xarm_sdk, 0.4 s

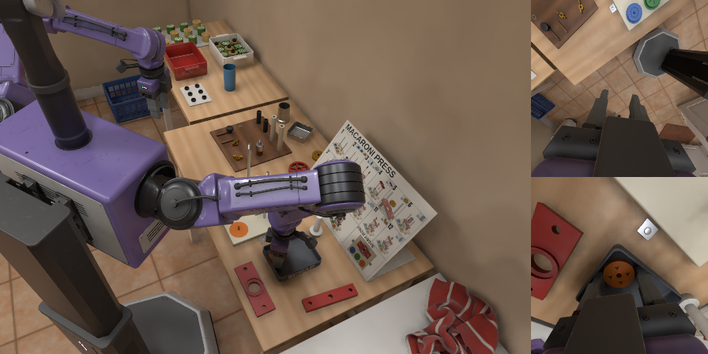R 299 -374 798, 0 0 -100, 98 21 0, 57. L 401 100 1108, 0 0 -100, -99 -15 0, 40. Base. Camera -288 -566 1825, 62 27 -74, 45 -89 5
right.set_servo_cartesian([299.2, -373.6, 798.3, 179.9, 0.2, 102.3])
right.set_gripper_position(518)
left.set_servo_cartesian([400.6, 99.8, 1107.5, 180.0, 0.2, -81.6])
left.set_gripper_position(359)
base.move(0.0, 0.0, 0.0)

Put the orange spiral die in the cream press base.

right.set_servo_cartesian([299.4, -373.8, 806.2, 179.9, 0.2, 102.3])
right.set_gripper_position(360)
left.set_servo_cartesian([400.6, 99.7, 1107.5, 180.0, 0.2, -81.6])
